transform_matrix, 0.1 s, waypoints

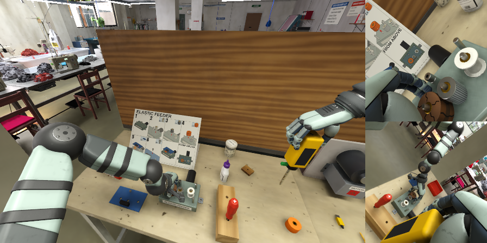R 472 -253 405, 0 0 -100, -4 100 0, 35, tips 12 11 104, 18 58 106, 3 59 105, -12 59 102. L 491 121 67, -1 0 -100, -100 10 1, 51, tips 13 -7 105, 20 -71 106, 6 -69 106, -8 -34 55. Base. Camera 143 14 672, 81 14 -56, 17 -99 0
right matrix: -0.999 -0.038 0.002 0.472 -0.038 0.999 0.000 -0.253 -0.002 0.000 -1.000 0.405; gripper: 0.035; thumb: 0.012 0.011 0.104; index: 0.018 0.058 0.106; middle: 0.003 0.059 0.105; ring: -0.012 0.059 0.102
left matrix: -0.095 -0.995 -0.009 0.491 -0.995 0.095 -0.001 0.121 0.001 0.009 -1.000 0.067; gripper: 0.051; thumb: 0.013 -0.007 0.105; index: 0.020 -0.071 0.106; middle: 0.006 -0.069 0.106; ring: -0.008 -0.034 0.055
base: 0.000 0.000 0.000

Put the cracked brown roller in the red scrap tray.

right matrix: -1.000 -0.031 0.004 0.472 -0.031 1.000 0.001 -0.254 -0.004 0.001 -1.000 0.405; gripper: 0.021; thumb: 0.017 0.056 0.087; index: 0.017 0.034 0.097; middle: 0.004 0.043 0.099; ring: -0.010 0.053 0.101
left matrix: -0.086 -0.996 -0.003 0.492 -0.996 0.086 0.002 0.121 -0.001 0.003 -1.000 0.068; gripper: 0.040; thumb: 0.013 -0.011 0.105; index: 0.020 -0.065 0.106; middle: 0.006 -0.062 0.106; ring: -0.008 -0.034 0.056
